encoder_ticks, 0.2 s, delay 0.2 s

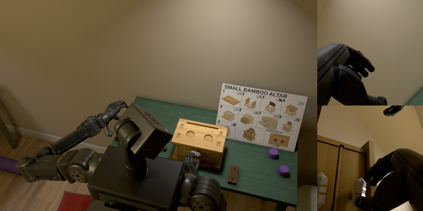R joints -15 24 -31 103 29 29 -79, 439 -100 111, 99 -10 -7, 12 85 51, 27, tips 13 19 105, 18 59 105, 4 59 105, -11 59 102, -23 61 92. L joints -10 65 -4 126 10 -18 53, 510 272 266, 66 -24 -71, -67 24 -70, 43, tips 12 -11 104, 18 -67 105, 3 -67 105, -10 -67 102, -24 -69 92. Torso joints 777. Base. Camera -415 -268 1342, 66 25 -70, 30 -95 -6
1876,2326,1693,3223,2381,2374,1143,27,13,19,105,18,59,105,4,59,105,-11,59,102,-23,61,92,1930,2793,2005,3479,2163,1848,2646,43,12,-11,104,18,-67,105,3,-67,105,-10,-67,102,-24,-69,92,777,0,0,2048

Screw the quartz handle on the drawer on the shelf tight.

1819,2269,1787,3394,2115,1891,813,27,13,19,104,18,60,105,4,60,105,-11,59,102,-23,62,92,1930,2793,2005,3479,2163,1848,2646,43,13,-11,104,18,-67,105,3,-67,105,-10,-67,102,-24,-69,92,777,0,0,2048
